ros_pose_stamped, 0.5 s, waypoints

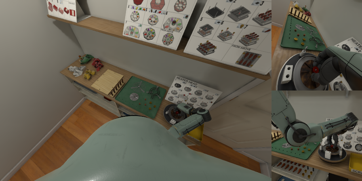R 374 -437 970, 0 1 -100, 96 28 0, 23, tips 19 34 148, 31 76 150, 8 75 150, -13 51 67. Base. Camera 101 -8 1807, 56 -5 -83, -10 -100 0
pose: {position: {x: 0.3736, y: -0.4369, z: 0.9698}, orientation: {x: -0.598, y: -0.801, z: -0.002, w: 0.002}}
gripper: {position: 0.0226}
thumb: {thumb_x: 0.0188, thumb_y: 0.0336, thumb_z: 0.1483}
index: {index_x: 0.0315, index_y: 0.0755, index_z: 0.1496}
middle: {middle_x: 0.0080, middle_y: 0.0752, middle_z: 0.1500}
ring: {ring_x: -0.0135, ring_y: 0.0513, ring_z: 0.0673}
base: {forward: 0.0000, left: 0.0000, turn_left: 0.000}

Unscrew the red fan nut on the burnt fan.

pose: {position: {x: 0.3738, y: -0.4366, z: 0.9700}, orientation: {x: -0.853, y: -0.521, z: 0.001, w: 0.001}}
gripper: {position: 0.0313}
thumb: {thumb_x: 0.0197, thumb_y: 0.0309, thumb_z: 0.1482}
index: {index_x: 0.0309, index_y: 0.0802, index_z: 0.1496}
middle: {middle_x: 0.0080, middle_y: 0.0813, middle_z: 0.1502}
ring: {ring_x: -0.0134, ring_y: 0.0502, ring_z: 0.0737}
base: {forward: 0.0002, left: 0.0001, turn_left: 0.000}
